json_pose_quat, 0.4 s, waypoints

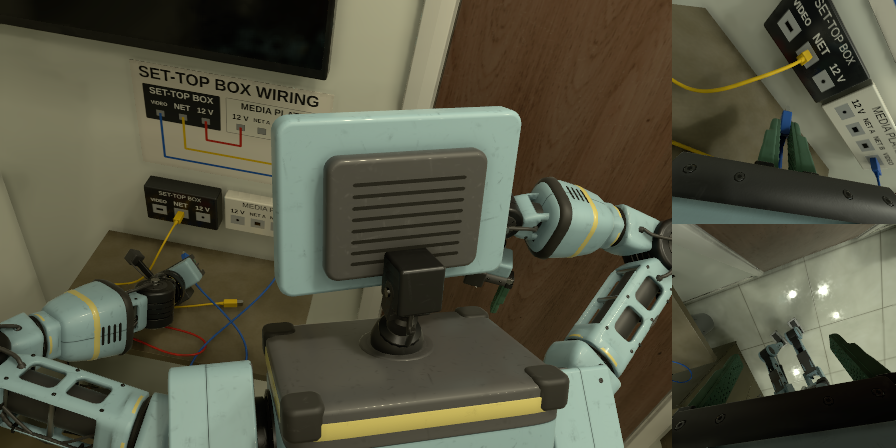R 311 -206 243, 1 0 -100, -42 -91 0, 110. L 567 290 109, 87 -24 -44, 5 -83 56, 11. Base. Camera -306 238 1010, 72 -22 -66, -19 -98 11
{"right": {"position": [0.311, -0.206, 0.243], "rotation": [0.002, -0.977, 0.215, -0.003], "gripper": 0.110}, "left": {"position": [0.567, 0.290, 0.109], "rotation": [0.242, 0.830, 0.170, 0.473], "gripper": 0.011}, "base": [0.000, 0.000, 0.000]}

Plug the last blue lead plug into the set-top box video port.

{"right": {"position": [0.311, -0.207, 0.243]}, "left": {"position": [0.572, 0.312, 0.143], "rotation": [0.455, 0.780, 0.123, 0.413], "gripper": 0.000}}
